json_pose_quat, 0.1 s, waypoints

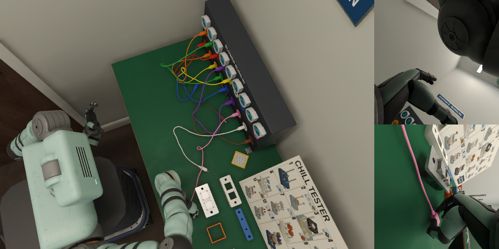R 439 -212 802, -33 -36 -87, 74 -67 0, 3, tips 15 27 90, 16 49 92, 5 36 58. L 253 229 937, 52 -50 69, -8 -84 -54, 81, tips 13 10 103, 18 -89 104, 3 -90 105. Base. Camera 448 -200 1875, 11 29 -95, 93 -36 0
{"right": {"position": [0.439, -0.212, 0.802], "rotation": [0.103, 0.885, 0.390, -0.234], "gripper": 0.003, "thumb": [0.015, 0.027, 0.090], "index": [0.016, 0.049, 0.092], "middle": [0.005, 0.036, 0.058]}, "left": {"position": [0.253, 0.229, 0.937], "rotation": [0.039, -0.272, 0.284, -0.919], "gripper": 0.081, "thumb": [0.013, 0.010, 0.103], "index": [0.018, -0.089, 0.104], "middle": [0.003, -0.090, 0.105]}, "base": [0.000, 0.000, 0.000]}

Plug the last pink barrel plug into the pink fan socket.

{"right": {"position": [0.439, -0.212, 0.803], "gripper": 0.000, "thumb": [0.018, 0.049, 0.077], "index": [0.020, 0.028, 0.076], "middle": [0.005, 0.036, 0.055]}, "left": {"position": [0.253, 0.228, 0.938]}}
